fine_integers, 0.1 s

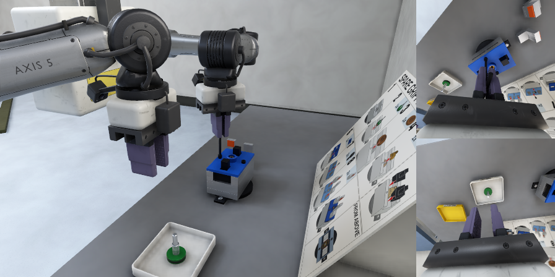R 463 -367 185, 0 0 -100, -1 100 0, 22. L 476 -118 145, 0 0 -100, 74 67 0, 5. Base. Camera 701 -684 390, -38 83 -40, 91 41 -2
46274,-36676,18472,173,-31396,71,2243,47619,-11800,14504,12767,28700,49,458,0,0,0

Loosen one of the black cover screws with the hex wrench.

46239,-36678,18462,172,-31393,72,2243,47679,-11719,14304,5040,31012,49,0,-4,-3,0
